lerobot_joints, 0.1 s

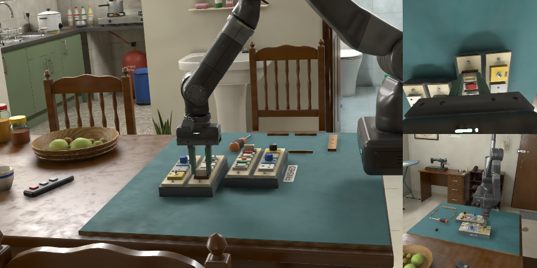R joints -13 59 84 0 38 -76, 584 60 72, 0 0 -100, 100 -1 0, 29. Torso joints 526. Base. Camera 270 1503 573, 20 -94 -26, -98 -19 -7
{"j1.pos": -13.5, "j2.pos": 58.7, "j3.pos": 83.5, "j4.pos": 0.4, "j5.pos": 37.9, "j6.pos": -76.2, "grip.pos": 27, "t1.pos": 525.6, "forward.pos": 0.0, "left.pos": 0.0, "turn_left.pos": 0.0}

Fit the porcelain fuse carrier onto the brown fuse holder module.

{"j1.pos": -13.4, "j2.pos": 58.6, "j3.pos": 83.5, "j4.pos": 0.3, "j5.pos": 38.0, "j6.pos": -76.1, "grip.pos": 40, "t1.pos": 525.8, "forward.pos": -0.2, "left.pos": 0.1, "turn_left.pos": 0.0}
